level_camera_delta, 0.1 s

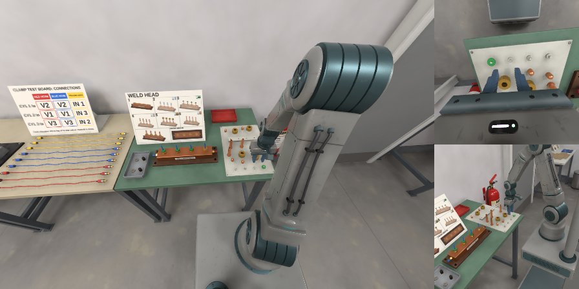R 210 614 419, 0 100 0, -100 0 -7, 34. Base. Head -2 50. Camera 678, 0 76 65, 100 0 0

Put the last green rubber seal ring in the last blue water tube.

R532518493500500500500 B500500500 E501500
